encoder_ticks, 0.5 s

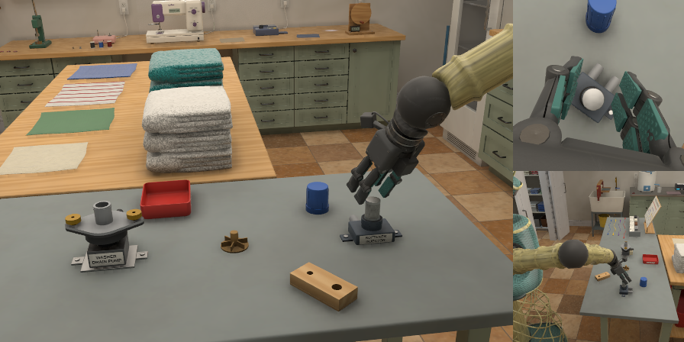R joints 121 39 45 118 65 47 82, 763 -145 109, 51 7 -86, 12 -99 -1, 49. Torso joints 696. Base. Camera -74 411 563, 86 -33 -39, -37 -93 -3
3421,2487,2562,3388,2788,2586,2985,49,696,0,0,2048

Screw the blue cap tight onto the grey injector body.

3403,2426,2589,3229,3095,2596,2599,81,697,0,0,2048
